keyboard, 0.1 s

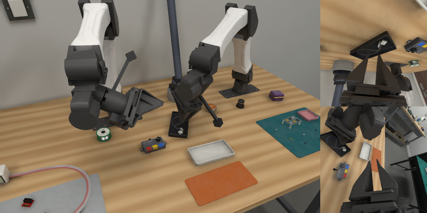R -7 336 495, 86 50 9, 45 -67 -58, 17. L 89 504 633, -36 88 31, -81 -13 -57, 24. Camera 552, 0 58 82, 100 0 0

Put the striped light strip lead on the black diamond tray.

L> d6 r21 w7 k1 z4
